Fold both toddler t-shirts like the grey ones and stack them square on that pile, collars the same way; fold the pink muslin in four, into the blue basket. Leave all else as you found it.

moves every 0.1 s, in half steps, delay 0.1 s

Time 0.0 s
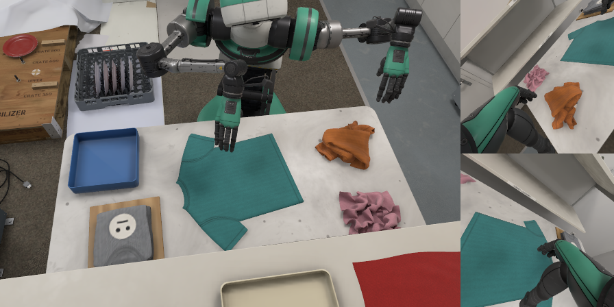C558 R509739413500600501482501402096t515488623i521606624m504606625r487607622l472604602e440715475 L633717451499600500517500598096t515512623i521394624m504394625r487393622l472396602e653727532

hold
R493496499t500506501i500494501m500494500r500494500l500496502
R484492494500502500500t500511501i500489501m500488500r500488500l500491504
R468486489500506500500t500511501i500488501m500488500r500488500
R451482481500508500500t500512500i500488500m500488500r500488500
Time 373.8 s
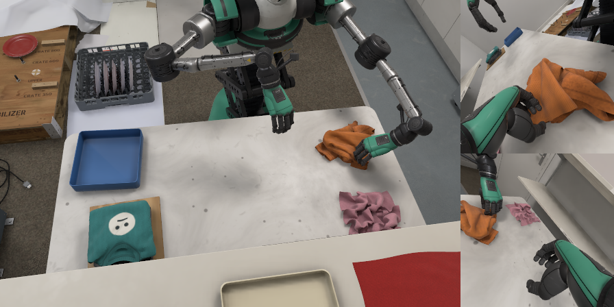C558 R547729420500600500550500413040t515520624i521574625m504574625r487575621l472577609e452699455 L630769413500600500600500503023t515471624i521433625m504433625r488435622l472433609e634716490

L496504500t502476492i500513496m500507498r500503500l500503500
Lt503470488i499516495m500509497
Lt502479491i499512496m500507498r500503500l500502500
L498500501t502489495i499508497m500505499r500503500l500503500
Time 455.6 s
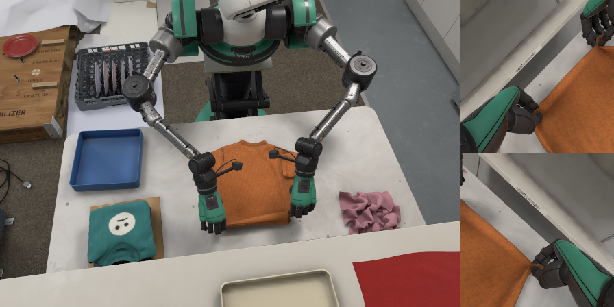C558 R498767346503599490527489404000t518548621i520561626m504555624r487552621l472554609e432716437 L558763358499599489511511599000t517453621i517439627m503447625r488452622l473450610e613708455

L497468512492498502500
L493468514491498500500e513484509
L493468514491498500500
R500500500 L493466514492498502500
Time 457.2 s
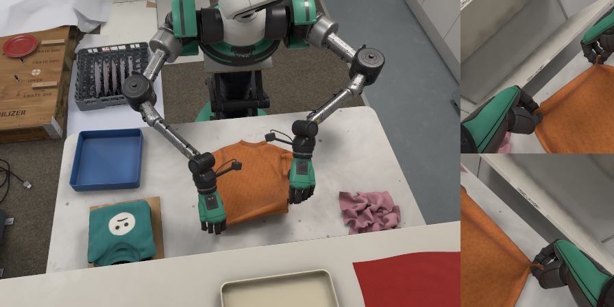C558 R498767346503599490527489404000t518548621i520561626m504555624r487552621l472554609e432716438 L555752363498597477507523597000t517453621i517439627m503447625r488452622l473450610e618705459

L500526504509500500500
R499502503 L500526509511500499500
R500502504 L500526518513500498500e496496495
R499502507503500501500e497494499 L500524522513500498500
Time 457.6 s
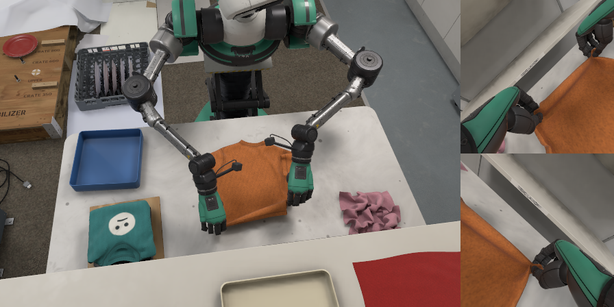C558 R498768346503600491527490404000t518548621i520561626m504555624r487552621l472554609e433716437 L555758364499599484508516598000t517453621i517439627m503447625r488452622l473450610e617706458

R499502507 L499520525513500498500
R500502504503500501500 L499520525515500499500
R499506507504500500500 L499520525517500499500
R499504507504500500500 L500516522516500497500
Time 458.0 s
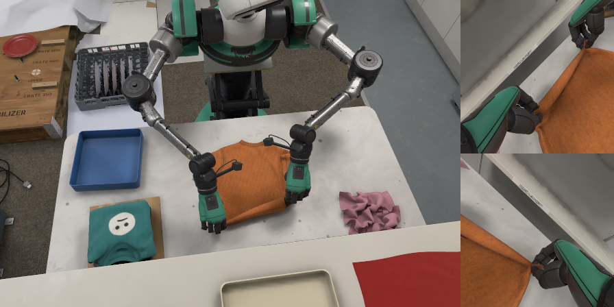C558 R498768347502600493527493404000t518547621i520561626m504555624r487552621l472554609e433716437 L555763370499600495508505600000t517453621i517439627m503447625r488452622l473450610e617706458

R498502505503500501500 L499514521514500498500
R500500504 L500510518511500499500
R500500504503500501500 L502506513506500499500
hold
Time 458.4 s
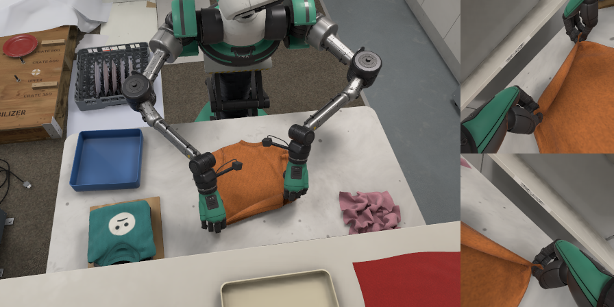C558 R497769348502600495527495404000t518547621i520561626m504555624r487552621l472554609e432716437 L554766374500600504508496600000t517453621i517439627m503447625r488452622l473450610e616707458

L501500502
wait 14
R500500496t501519490i500480492m500495498l500501500 L501500497t502479489i503525490r500499500
R502500490t499509496i500486495m500498499r500503500l500503500 L499502494t500489495i503519494m501504498r500496500l500497500
R503498488t497490502i500499498m500507501r500511500l500510500 L499502489t498507501i503505497m501494499r500488500l500492500
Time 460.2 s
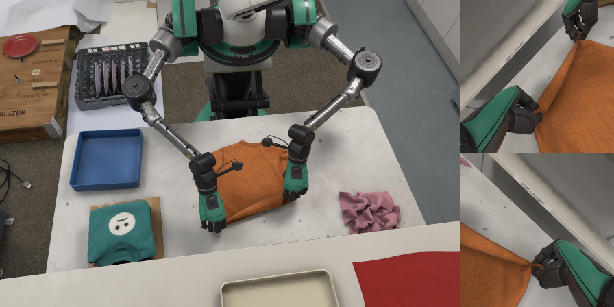C558 R497769348501600496527495404000t518547621i521561626m504555624r487552621l472554609e433716437 L554766374501600504508496600000t517453622i518439627m503447625r488452622l473450610e616707458

R504498485t497487503i498498499m500505501r500508500l501506500 L498502487t496510503i501505498m500495501r500493500l499491500
R503498483t497480504i499505500m500511502r500510500l500507500 L497502488t496517503i501499498m500489501r500493499l500491500
R506498484t498488503i500503501m500504501r500503500 L499500489t497512502i500500499m500494501r500496500
R506496484t499490501i500507500m500507500r500507500l500508500 L499496489t498513500i500493499m500491500r500491500l501493500
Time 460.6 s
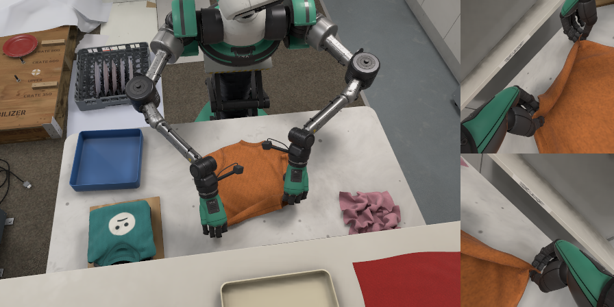C558 R498769345501600496527496404010t516535624i521560625m504560625r487561621l473562609e436716436 L554766372501600505508495600005t516462624i521442625m504442625r488443622l472441610e614707456

R506494484t500499500i500501500m500501500r500501500l500504500 L498494492t500502500i500498500m500499500r500496500l500497500
R504492485t500495500i500506500m500506500r500506500l500507500 L497492495t500504500i500493501m500495500r500493500l500493500
R506490488t500491500i500510500m500510500r500510500l500510500 L498490496t501507500i500490501m500492500r500490500l500491500
R503492492t500489500i500511500m500511500r500511500l500512500 Lt500512500i500486500m500487500r500486500l500486500
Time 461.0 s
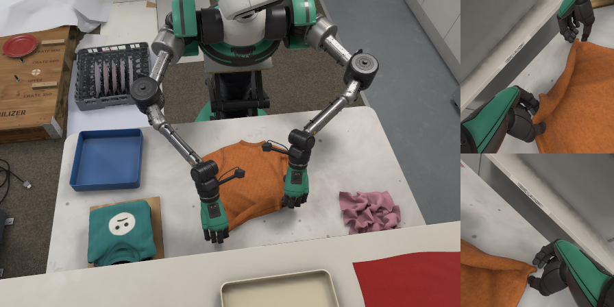C558 R499768341501600496527496404024t515527625i521566626m504566625r487566621l472568609e440716434 L554766370501600505508495600020t515472625i521437625m504436625r488436621l472435610e613707456

Ri500508500r500508500l500508500 L500496500
Lt500506500r500494500
hold
hold
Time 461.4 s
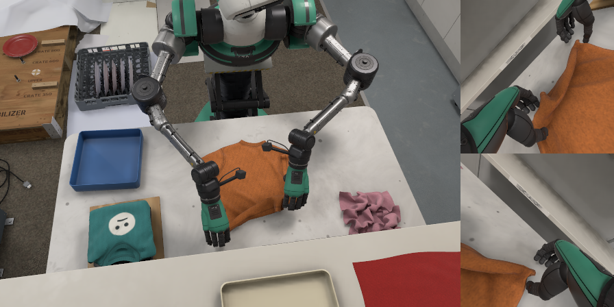C558 R500768340501600496527495404045t515517625i521577626m504577625r487577622l472580610e441715434 L554765370501600504508495600044t515483625i521423625m504423625r487423621l472421610e613707455

R500490500498498501500 L502492499
R500482500 L502484499498500501500
R497470499500496500500 L504474498496498502500
R496460500500496500500 L506466499496498500500
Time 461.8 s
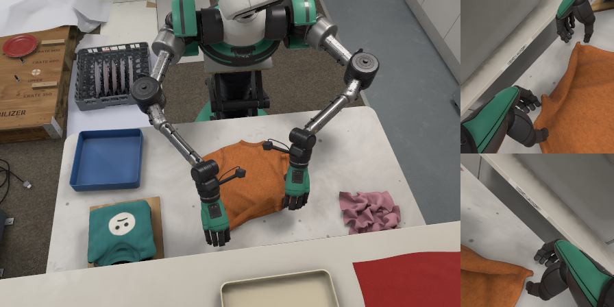C558 R500765340501600495529495404046t515517625i521577626m504577625r487577622l472580610e441715434 L554763369500600504508496600046t515484625i521423625m504423625r487422622l472421610e613706456

R491456500500494500500 L509462500496500500500e510480506
R488456503500490500500 L513462500496502500500
R482460509503488501500 L519464502498504501500
R480462514503488501500e477480507 L522468505500504500500
